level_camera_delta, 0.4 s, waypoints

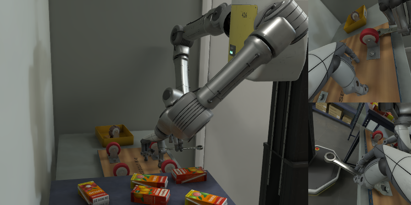R 121 604 1640, 11 99 -1, -9 0 -100, 12, tips 16 37 134, 25 65 135, 8 65 135, -11 46 60. L 8 612 1494, 0 100 0, 69 0 -73, 47, tips 12 -8 133, 16 -94 134, 7 -47 80, -11 -44 71. Base. Camera 1445, 0 24 97, 100 -2 0

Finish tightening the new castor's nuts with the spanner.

R505475501500499500488t501529488i498486495m499489495r500500500 L501513500500500500485t502490501i502498501m500500499r500500500 B500500500
